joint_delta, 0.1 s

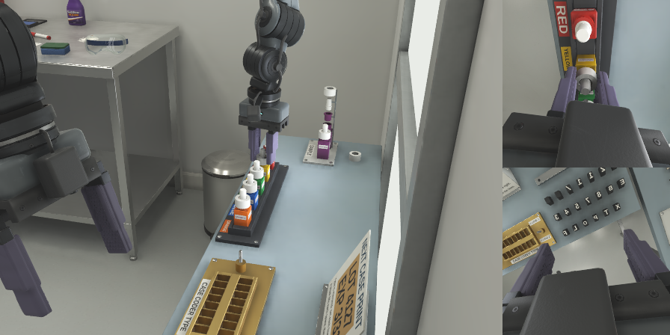R joints -19 -4 4 127 9 -87 -14, 380 -275 271, 34 0 -94, 0 -100 0, 94. L joints 51 63 -118 101 -28 -26 -149, 235 372 79, 0 0 -100, 100 7 0, 27. Torso joints 758. Base. Camera 713 -544 586, -43 78 -46, 87 49 1

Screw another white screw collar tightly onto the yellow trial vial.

L499501500500501500499515 B500500500
